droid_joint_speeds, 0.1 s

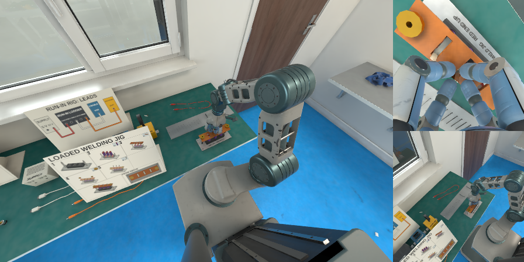R joints 98 -103 20 120 0 41 -88, 371 -135 100, 0 0 -100, -6 100 0, 18, tips 0 -19 157, 16 0 157, 0 18 157, -17 0 157. Torso joints 540. Base. Head -23 57. Camera 4 136 768, 50 -21 -84, -39 -92 0

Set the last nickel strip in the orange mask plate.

[-0.01, 0.02, -0.04, -0.02, 0.00, 0.06, -0.01, 0.89, 0.000, 0.000, 0.000, 0.011, 0.000, -0.003, 0.000, 0.000, 0.000, 0.000, 0.000, 0.000, 0.000, 0.000, 0.000, 0.00, 0.00, 0.00]
